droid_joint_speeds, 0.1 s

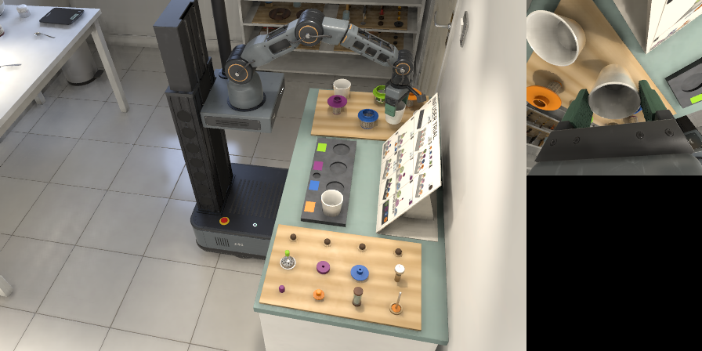R joints 2 51 65 0 64 28, 644 -18 134, 0 -1 -100, -50 -87 0, 71. Torso joints 480. Base. Camera 541 -1440 1268, -20 65 -73, 97 22 -8

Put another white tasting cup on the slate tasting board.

[0.25, -0.57, 0.66, 0.02, -0.13, -0.20, 0.29, 0.000, 0.000, 0.000, 0.00]
